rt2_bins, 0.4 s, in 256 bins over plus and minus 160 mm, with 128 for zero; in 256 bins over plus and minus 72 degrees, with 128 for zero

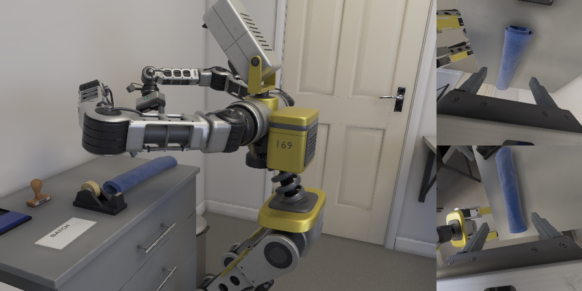R 466 19 166, -34 41 -85, 93 3 -36, 91. L 414 229 135, 2 -42 -91, 100 4 0, 91. Base. Camera -301 916 437, 45 -85 -28, -88 -48 2

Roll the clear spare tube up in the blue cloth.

0 128 128 128 128 128 128 45 128 139 151 128 128 128 45 128 128 128
